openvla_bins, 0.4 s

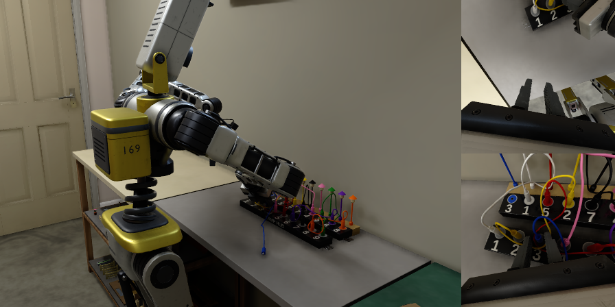R 133 181 1563, 39 56 73, 83 14 -54, 25. L -67 30 1567, 1 96 26, -2 27 -96, 25. Base. Camera 643, -1 -96 -27

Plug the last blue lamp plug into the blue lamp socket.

124 117 119 123 125 130 58 128 128 128 128 128 128 57 128 128 128
